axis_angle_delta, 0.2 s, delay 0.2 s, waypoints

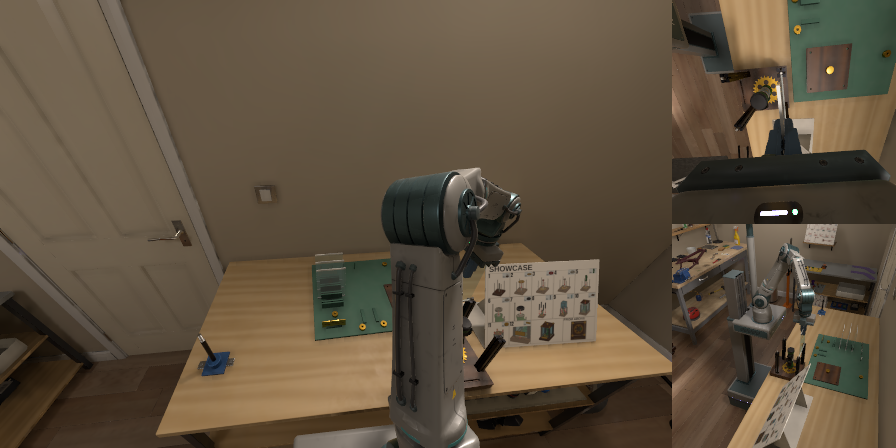R 442 -276 334, 0 0 -100, 100 3 0, 2. Base. Camera 13 142 810, 83 -7 -55, -9 -100 0

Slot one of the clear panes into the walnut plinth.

position: 0.0 0.0 0.0; rotation: 0.56 0.10 0.82 0.6; gripper: 0.0
base: 0.0 0.0 -0.1
